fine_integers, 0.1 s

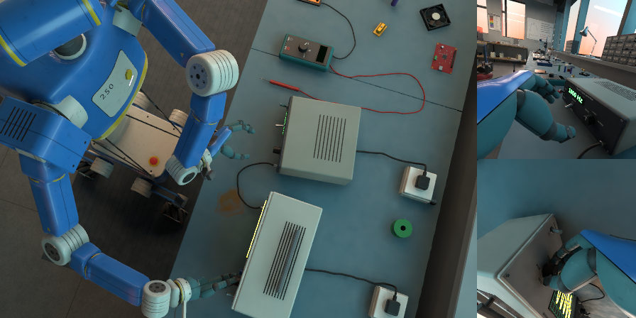R 634 -328 112, 75 66 2, -1 5 -100, 19, tips 14 27 124, 21 62 126, 4 59 125. L 499 48 92, 75 35 -56, 25 -94 -25, 60, tips 15 -9 124, 21 -85 125, 4 -85 125. Base. Camera 634 -277 1374, -11 20 -97, 90 44 -1
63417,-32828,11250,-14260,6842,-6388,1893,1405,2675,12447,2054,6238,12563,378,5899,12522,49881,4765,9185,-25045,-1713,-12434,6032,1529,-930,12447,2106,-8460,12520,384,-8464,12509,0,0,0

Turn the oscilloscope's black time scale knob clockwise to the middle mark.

63341,-33016,11258,-14275,6818,-6423,2472,1405,2275,12447,2054,6638,12564,378,6299,12522,49901,4703,9178,-25044,-1709,-12427,6033,1455,-907,12441,2102,-8483,12520,389,-8472,12504,0,-13,-1
